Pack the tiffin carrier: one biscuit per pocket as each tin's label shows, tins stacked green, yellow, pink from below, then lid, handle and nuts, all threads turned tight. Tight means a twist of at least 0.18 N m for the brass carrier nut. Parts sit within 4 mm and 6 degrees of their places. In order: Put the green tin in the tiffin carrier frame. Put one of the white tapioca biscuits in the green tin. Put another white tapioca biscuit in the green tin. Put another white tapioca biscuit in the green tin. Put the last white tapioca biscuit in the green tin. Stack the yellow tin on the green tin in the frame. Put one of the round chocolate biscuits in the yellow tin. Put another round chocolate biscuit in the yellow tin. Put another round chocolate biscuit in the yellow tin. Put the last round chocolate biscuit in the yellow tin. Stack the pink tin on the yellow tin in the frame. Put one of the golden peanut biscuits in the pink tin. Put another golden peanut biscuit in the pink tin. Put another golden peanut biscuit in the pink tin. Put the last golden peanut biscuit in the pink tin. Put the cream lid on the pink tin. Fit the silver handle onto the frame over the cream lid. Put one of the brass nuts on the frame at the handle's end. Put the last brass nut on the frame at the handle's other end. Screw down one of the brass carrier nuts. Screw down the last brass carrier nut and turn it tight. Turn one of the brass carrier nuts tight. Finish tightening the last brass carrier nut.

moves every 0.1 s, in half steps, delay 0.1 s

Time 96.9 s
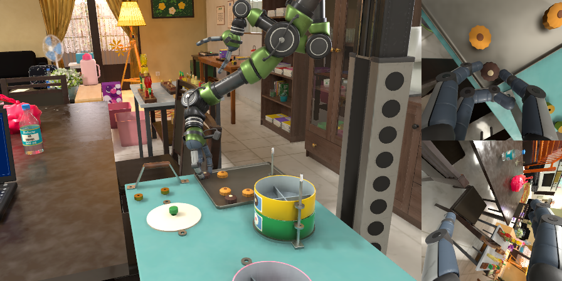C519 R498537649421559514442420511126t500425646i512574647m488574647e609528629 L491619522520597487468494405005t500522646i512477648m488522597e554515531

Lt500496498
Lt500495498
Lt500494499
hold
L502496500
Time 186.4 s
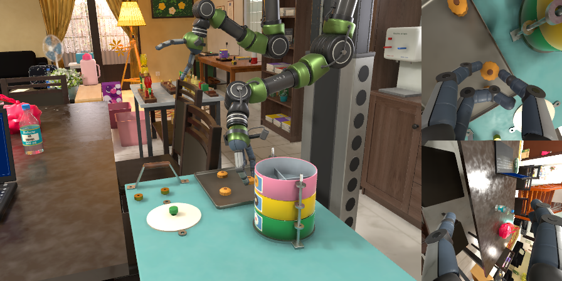C519 R461537606424559473444420480126t500425646i512574647m488574647e566528644 L524603484520597486467493406004t500520645i512476648m488521597e596526539

L506374430500506500500
L509376426500506500500
L512378423500506500500
L519384416500506500500
L529392410500506500500
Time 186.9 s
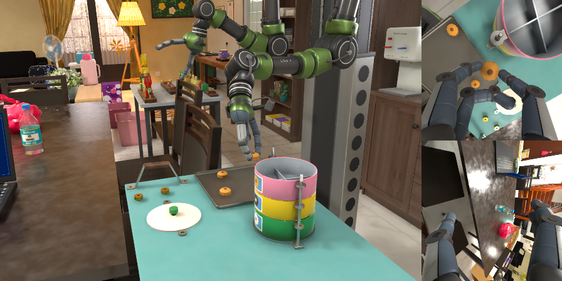C519 R461537606424559473444420480126t500425646i512574647m488574647e566528644 L525580470519597486464494407004t500520645i512476648m488521597e596526536

L545412404500506500500
L562436399498506500500
L580472401498506500500
L593506408498506500500
L597536417
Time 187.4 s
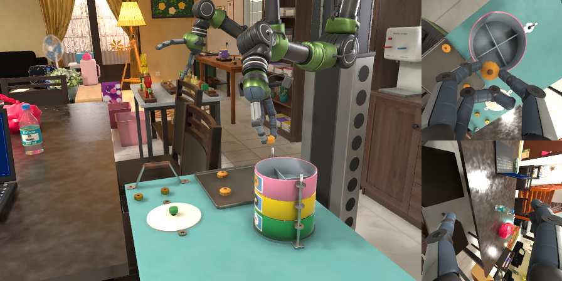C519 R461537606424559472444420480126t500425646i512574647m488574647e566528644 L535567452518597485460494409004t500520645i512476648m488521597e597526532

L590554430500504500500
L567558448
L544554467
L524538485498502500500
hold
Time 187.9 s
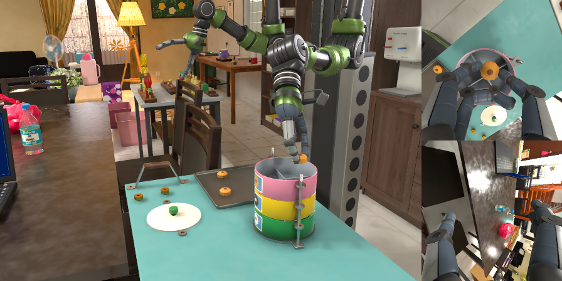C519 R461537606424559473444420480126t500425646i512574647m488574647e566528644 L549576440518597485458494409004t500520645i512476648m488521597e601526531

hold
hold
L502498500
hold
L502500500
L502512500
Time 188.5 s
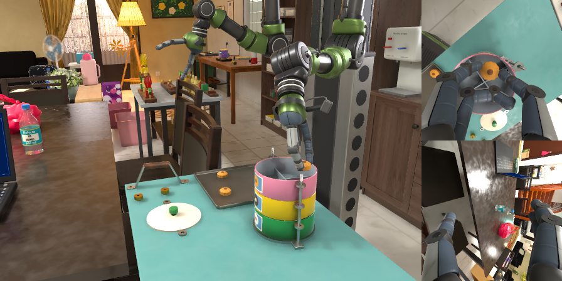C519 R461537606424559473444420480126t500425646i512574647m488574647e566528644 L549578440518597484457494410004t500520645i512476648m488521597e601526531

L502528502
L502546502
L502558502
L502558502
L502550502
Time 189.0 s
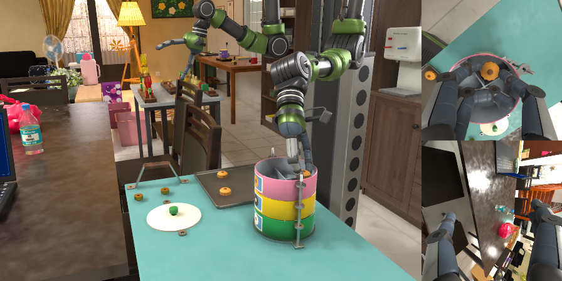C519 R461537606424559473444420480126t500425646i512574647m488574647e566528644 L549586440519597484457494410004t500520645i512476648m488521597e601526531

L502532502
hold
hold
hold
hold
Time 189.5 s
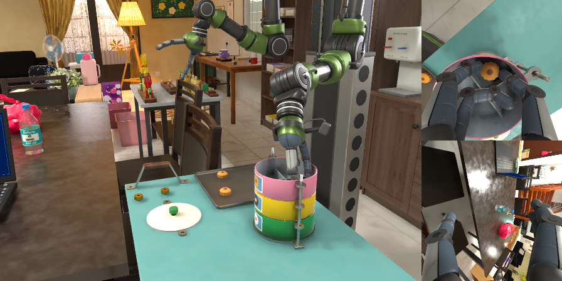C519 R461537606424559473444420480126t500425646i512574647m488574647e566528644 L549590440518597484457494410004t500520645i512476648m488521597e601526531

Lt500501501i500498500
Lt500502501i500496500
Lt500502501i500495500
Li500497499
Lt500500499i500500499
Lt500499499
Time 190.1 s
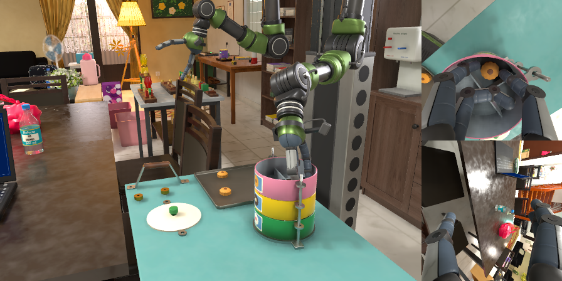C519 R461537606424559473444420480126t500425646i512574647m488574647e566528644 L549590440518597484457494410007t500521645i512472647m488521597e601526531

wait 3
L502482500
L502460500
L502434502502500500500
L503418507
L505412530505500505500
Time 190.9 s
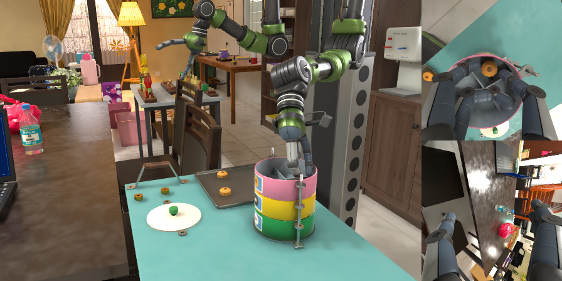C519 R461537606424559473444420480126t500425646i512574647m488574647e566528644 L549583440518597485457494410007t500521645i512472647m488521597e602526531

L508418555508500508500
L512436589511500513500
L515456612515500516500
L516484627516500518500
L517512631518498520500
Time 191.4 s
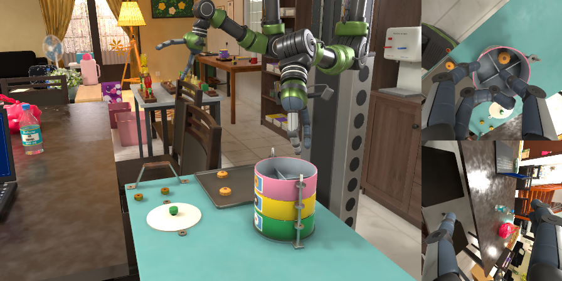C519 R461537606424559473444420480126t500425646i512574647m488574647e566528644 L551571455510599491458496409007t500521645i512472647m488521597e609528541

L517544625518498520500
L514568616519498523500
L513586604519498523500
L513598595519498523500
L513606587517498522500
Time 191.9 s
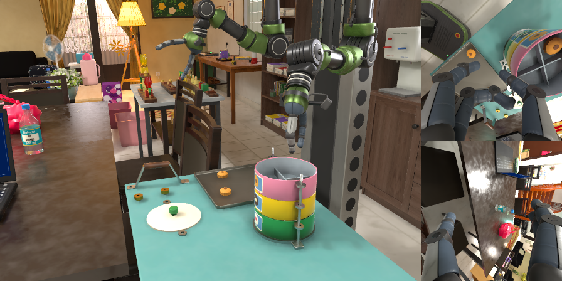C519 R461537606424559473444420480126t500425646i512574647m488574647e566528644 L553584477496600503459501409007t500521645i512472647m488521597e621528555

L512612583518498520500
L512614574516498520500
L512610566514498518500
L509594549511498515500
L507572532508498510500
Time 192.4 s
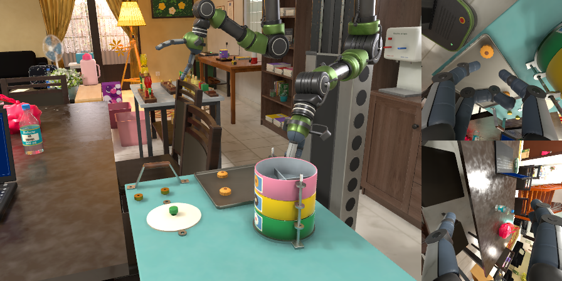C519 R461537606424559473444420480126t500425646i512574647m488574647e566528644 L554603490484598513460505409007t500521645i512472647m488521597e627527560

L504546517
hold
hold
hold
hold
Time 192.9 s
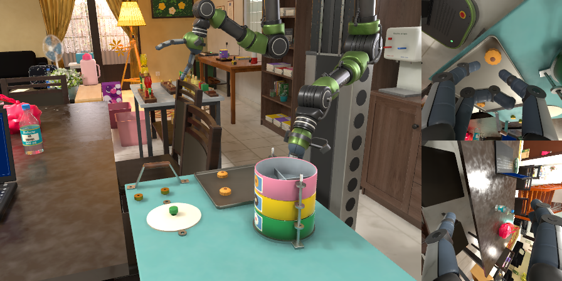C519 R461537606424559473444420480126t500425646i512574647m488574647e566528644 L554611493481597515460506409007t500521645i512472647m488521597e627527561

hold
Li500495499
hold
hold
Li500498500
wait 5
L500510498
L501522496
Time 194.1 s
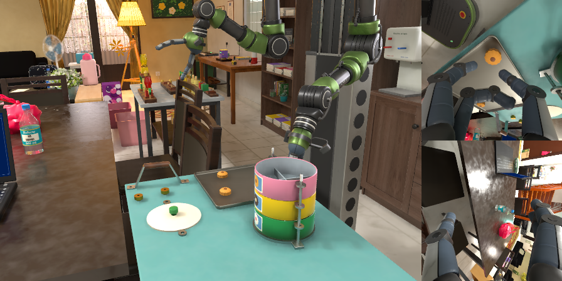C519 R461537606424559473444420480126t500425646i512574647m488574647e566528644 L554611493481597515460506409009t500521645i512467646m488521597e627527561

L501534496
L500536498
L503532503
L505524505
L505516505
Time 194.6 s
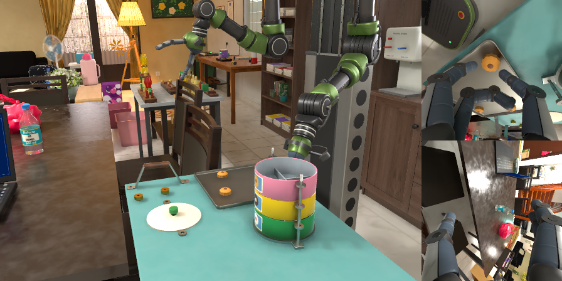C519 R461537606424559473444420480126t500425646i512574647m488574647e566528644 L555617493481597515460507409009t500521645i512467646m488521597e625527559

hold
hold
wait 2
Li500505500
Li500504501
Li500504501
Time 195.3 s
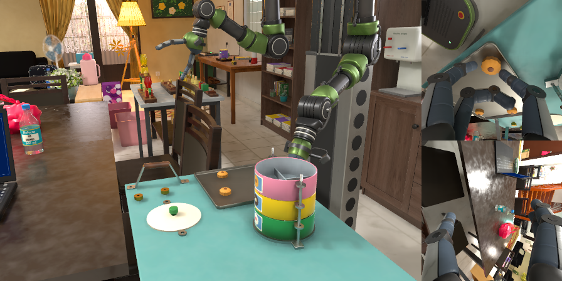C519 R461537606424559473444420480126t500425646i512574647m488574647e566528644 L555618493481597515460506409008t500521645i512469646m488521597e625527559

Li500505501
Li500505500
Li500506500
Li500506499
Lt500499500i500506499
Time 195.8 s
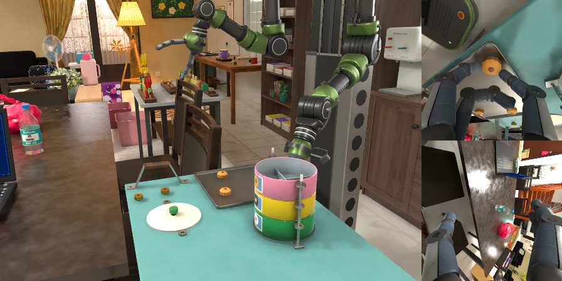C519 R461537606424559473444420480126t500425646i512574647m488574647e566528644 L555618493481597515460506409006t500521645i512475648m488521597e625527559

Li500506499
Lt500497500
Lt500496500
Lt500495500
Lt500494499
hold
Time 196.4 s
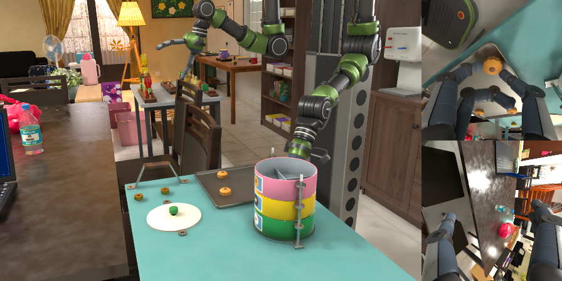C519 R461537606424559473444420480126t500425646i512574647m488574647e566528644 L555618493481597515460506409004t500521646i512477648m488521597e625527559

L502496502
L502480500
L502458498
L501428486
L500402471
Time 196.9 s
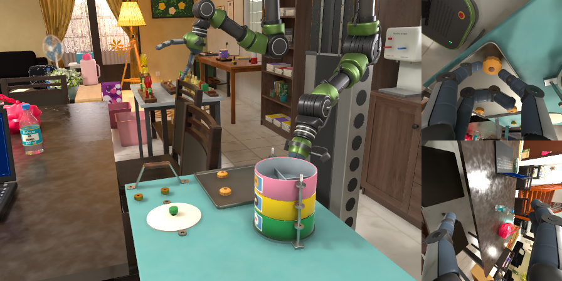C519 R461537606424559473444420480126t500425646i512574647m488574647e566528644 L555615493481597515460506409004t500520646i512476648m488521597e626527560

L499384452
L499376440
L499376432
L498376428
L493378423
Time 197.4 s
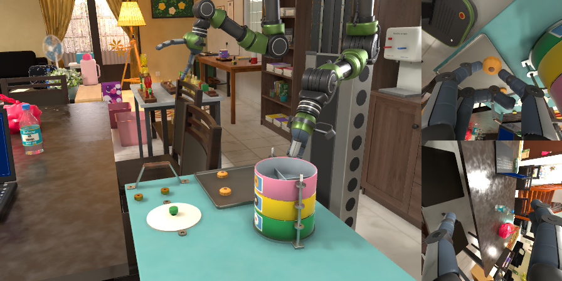C519 R461537606424559473444420480126t500425646i512574647m488574647e566528644 L555593483481597515460506408004t500520646i512476648m488521597e623527559

L488382417
L474392414
L459406411500500500500
L435432409
L416464411
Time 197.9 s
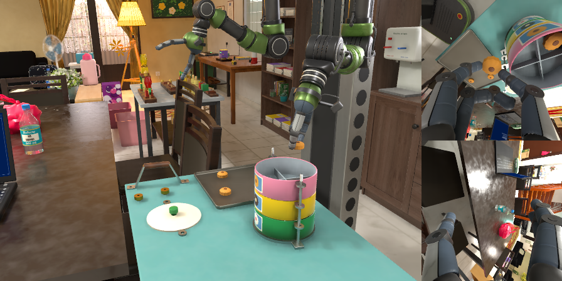C519 R461537606424559473444420480126t500425646i512574647m488574647e566528644 L550573467481597515460506409004t500520646i512476648m488521597e613529545

L403498420
L405524431
L425540450
L452544468
L476534486
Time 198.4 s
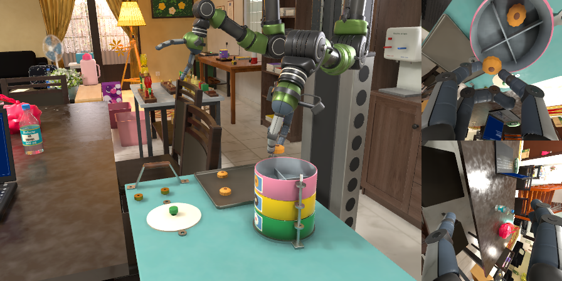C519 R461537606424559473444420480126t500425646i512574647m488574647e566528644 L534574453481597516460507409004t500520646i512476648m488521597e602526530

L491518496
hold
hold
hold
hold
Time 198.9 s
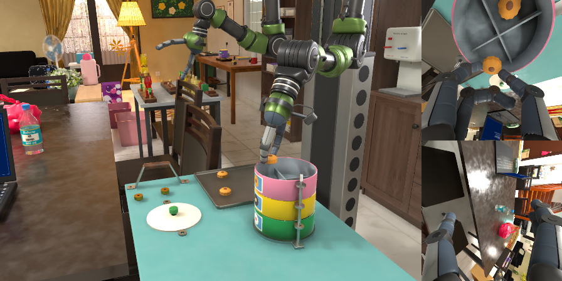C519 R461537606424559473444420480126t500425646i512574647m488574647e566528644 L531577452481597515460506409004t500520646i512476648m488521597e601526529

L500512502
L500528502
L502548502
L502560502
L502560502
L502550502
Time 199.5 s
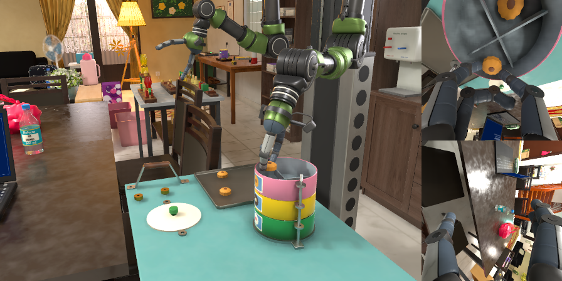C519 R461537606424559473444420480126t500425646i512574647m488574647e566528644 L531584452481597515460506409004t500520646i512476648m488521597e601526529

L502532502
hold
L502506502
hold
hold
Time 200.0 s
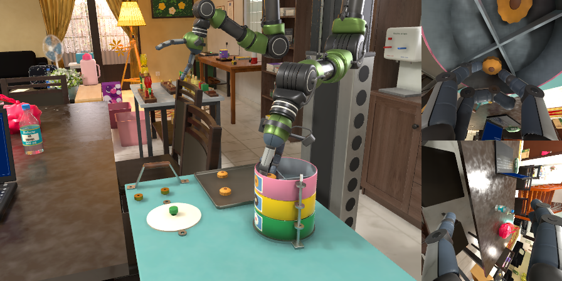C519 R461537606424559473444420480126t500425646i512574647m488574647e566528644 L531590452481597515460506409004t500520646i512476648m488521597e601526529

hold
Lt500501499i500498500
Li500496500
L502498500t500502498i500496500
hold
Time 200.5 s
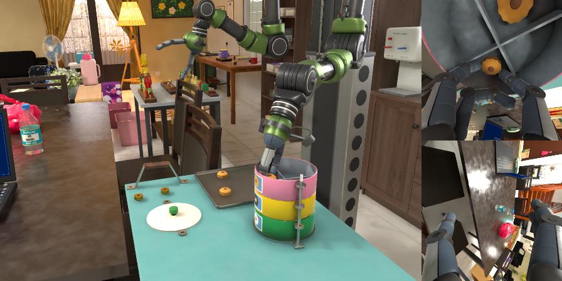C519 R461537606424559473444420480126t500425646i512574647m488574647e566528644 L531590452481597515460506408007t500521645i512473648m488521597e601526529

Lt500501500i500500499
Lt500499501
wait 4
L500480502
L500458502
L500434502
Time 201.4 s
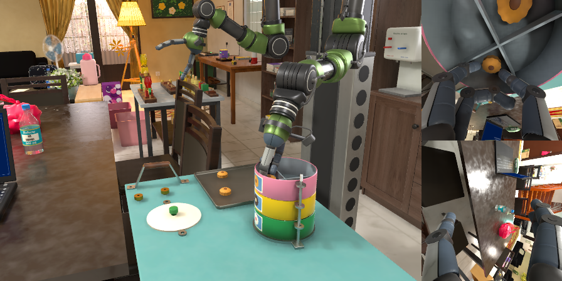C519 R461537606424559473444420480126t500425646i512574647m488574647e566528644 L531588452481597515460506408006t500521645i512473647m488521597e601526529

L499424506500498500500
L487434520500496500500
L472454541500494500500
L450484567500492500500
L433510587500488500500
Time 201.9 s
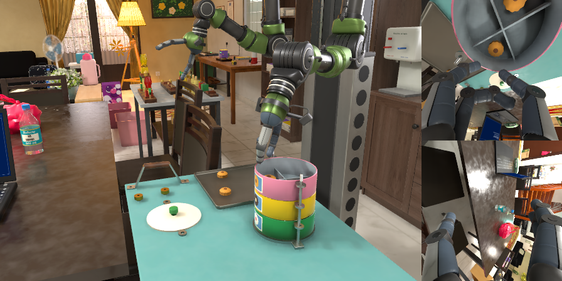C519 R461537606424559473444420480126t500425646i512574647m488574647e566528644 L528577456480597514463506407006t500521645i512473647m488521597e601526531

L423530601500486500500
L422542607500484500500
L425548612500484500500
L432552618500482502500
L443554622500482502500
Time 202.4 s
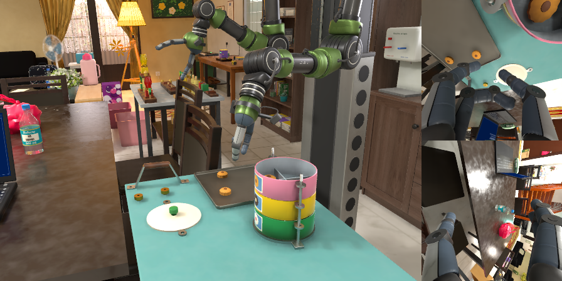C519 R461537606424559473444420480126t500425646i512574647m488574647e566528644 L513585476480597512472506404006t500521645i512473647m488521597e599527536

L455556627500482502500
L466554630502482500500
L476554632502482500500
L484554634502482500500
L492558632500484500500
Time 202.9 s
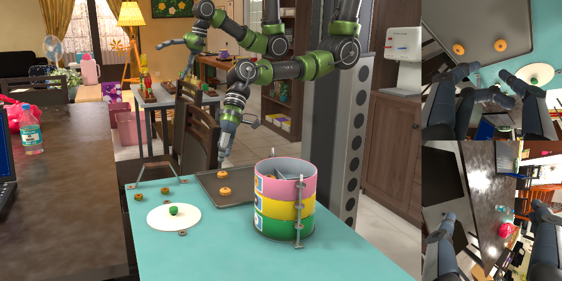C519 R461537606424559473444420480126t500425646i512574647m488574647e566528644 L505596500478597510484506401006t500521645i512473647m488521597e601527542

L494562626500484502500
L496566614500486502500
L499564586
L501556558502492500500
L501538531
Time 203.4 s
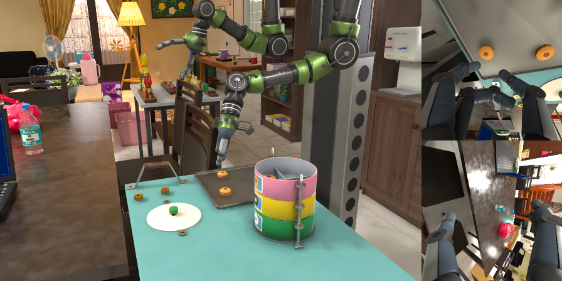C519 R461537606424559473444420480126t500425646i512574647m488574647e566528644 L504608520477597507492506400006t500521645i512473647m488521597e600527545

hold
hold
hold
hold
Li500494499
hold
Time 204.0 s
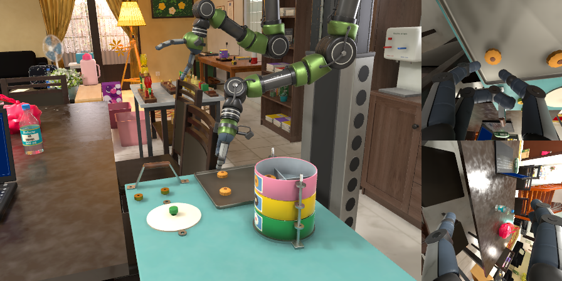C519 R461537606424559473444420480126t500425646i512574647m488574647e566528644 L504610522477597508494507400007t500521645i512472647m488521597e599527545

Li500496500
Li500498500
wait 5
L502510498
L502522498
L503534497
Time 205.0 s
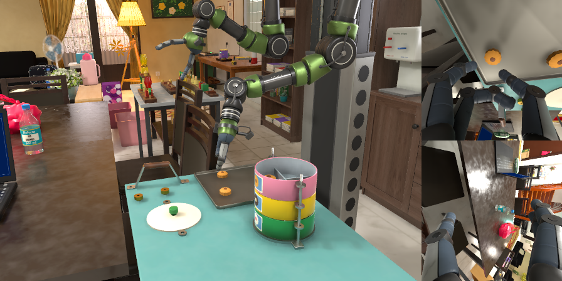C519 R461537606424559473444420480126t500425646i512574647m488574647e566528644 L504612522477597508494507400009t500521645i512467646m488521597e599527545

L502538498
L503532503
L503524505
L503514507
hold
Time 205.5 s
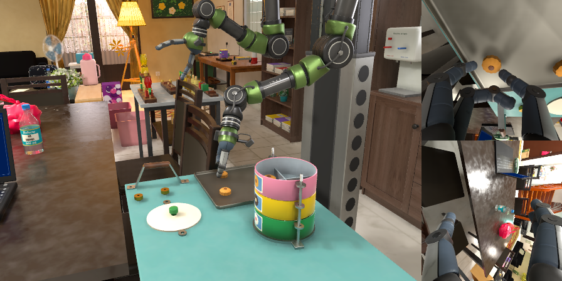C519 R461537606424559473444420480126t500425646i512574647m488574647e566528644 L504618522477597508494507400009t500521645i512467646m488521597e597527545

hold
hold
hold
Li500504501
hold
Li500504501
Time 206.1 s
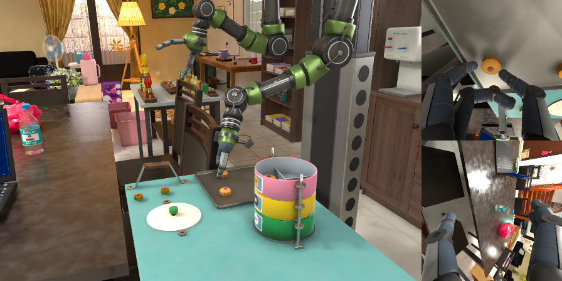C519 R461537606424559473444420480126t500425646i512574647m488574647e566528644 L504618522477597508494507400008t500521645i512469647m488521597e596527545

Li500505500
Li500506500
Li500506500
Li500506500
Li500506499
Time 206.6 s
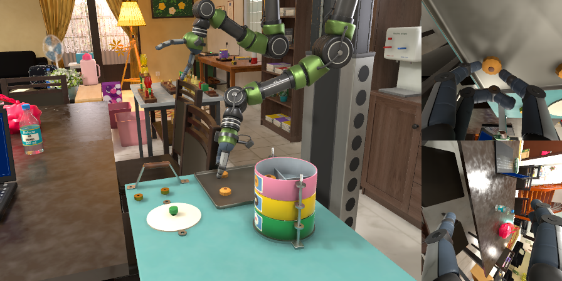C519 R461537606424559473444420480126t500425646i512574647m488574647e566528644 L504618522477597508494507400005t500521645i512475648m488521597e596527545

Lt500499500i500506499
Lt500498500
Lt500497500
Lt500496499
Lt500495499
hold
L502496500
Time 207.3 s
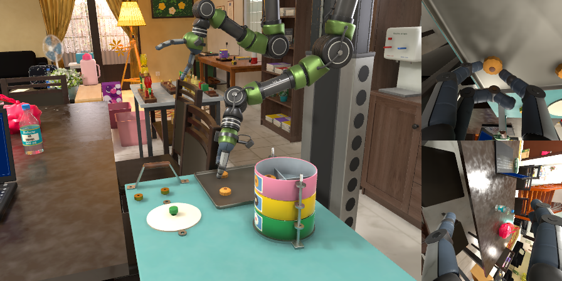C519 R461537606424559473444420480126t500425646i512574647m488574647e566528644 L504618522477597508494507400004t500521646i512477648m488521597e596527545

L502482498
L505462495500496500500
L511440478500490500500
L518424455500480500500
L528416431500472500500
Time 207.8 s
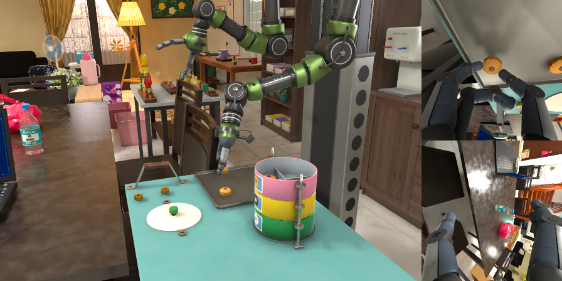C519 R461537606424559472444420480126t500425646i512574647m488574647e566528644 L505611520477597507498507400004t500520646i512476648m488521597e600527545

L535414411500464500500
L537414400500460500500
L541418392500456500500
L541420390498454500500
L542422389498452500500
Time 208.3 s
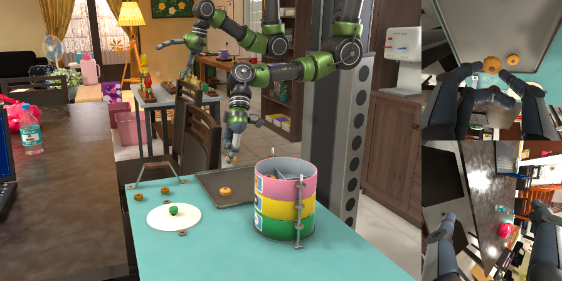C519 R461537606424559472444420480126t500425646i512574647m488574647e566528644 L512595501475597501523507403004t500520646i512476648m488521597e603528544

L542424389498450500500
L542426389500450500500
L544428389500448500500
L544430387500450498500
L543432385498450498500
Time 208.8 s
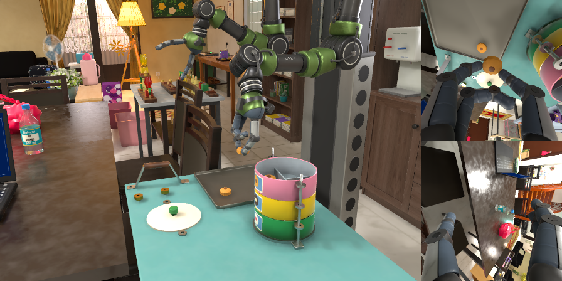C519 R461537606424559472444420480126t500425646i512574647m488574647e566528644 L520581480476597493554507416004t500520646i512476648m488521597e600527539

L545436383498450498500
L544440381498450500500
L547448377500450500500
L547462375500452500500
L547478373500454500500
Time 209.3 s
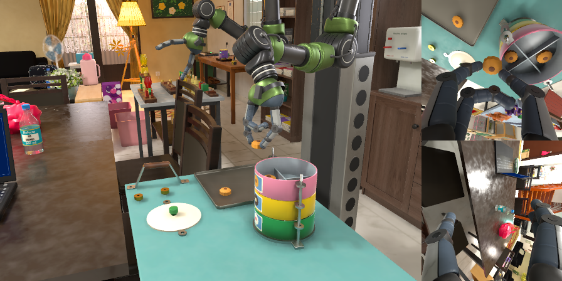C519 R461537606424559472444420480126t500425646i512574647m488574647e566528644 L528570456480597486578507438004t500520646i512476648m488521597e593524529

L547504377498458500500
L542528389498462500500
L533544417498470500500
L522546448500478500500
L512534474
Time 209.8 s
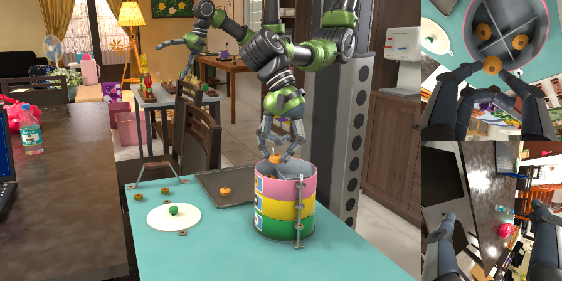C519 R461537606424559473444420480126t500425646i512574647m488574647e566528644 L536575437484597482590507458004t500520646i512476648m488521597e588520518

hold
hold
hold
hold
hold
L502512502
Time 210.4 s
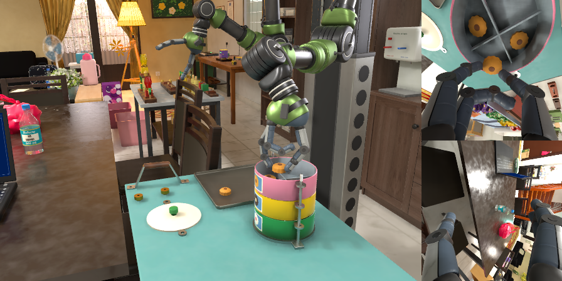C519 R461537606424559473444420480126t500425646i512574647m488574647e566528644 L536577435485597481592507460004t500520646i512476648m488521597e587519517

L500528502
L499548504
L500560502
L502558502
L502550502
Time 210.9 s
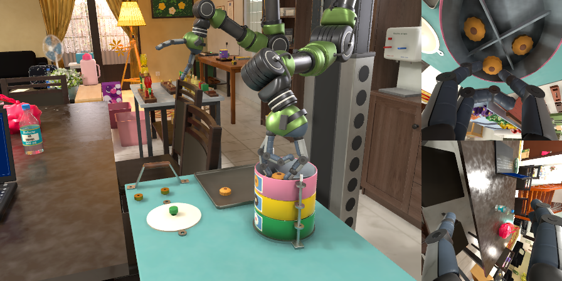C519 R461537606424559473444420480126t500425646i512574647m488574647e566528644 L536586435485597481592507460004t500520646i512476648m488521597e586519516

L502532502
hold
hold
hold
hold
Lt500500499i500495500
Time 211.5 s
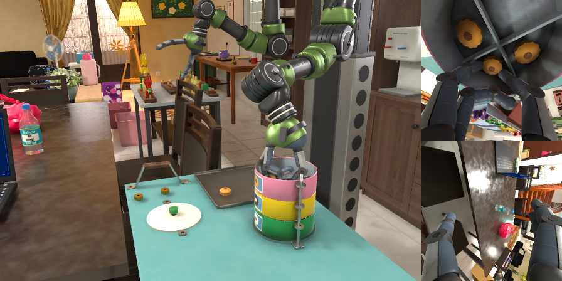C519 R461537606424559473444420480126t500425646i512574647m488574647e566528644 L536590435485597481591507460004t500520646i512476648m488521597e586519516

Li500494500
Lt500501499i500494500
Li500497500
Li500501500
Lt500500501
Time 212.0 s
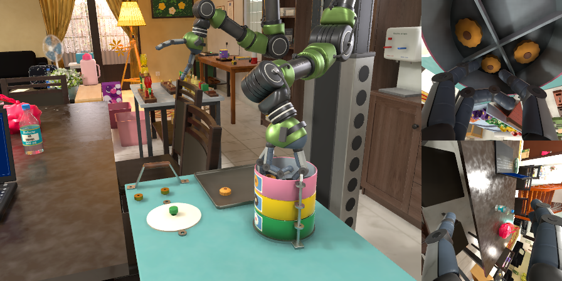C519 R461537606424559473444420480126t500425646i512574647m488574647e566528644 L536590435485597481591507460007t500521646i512472648m488521597e586519516

hold
Li500501499
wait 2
L502484500
L502466500
L502444500
L502428502
L502430502
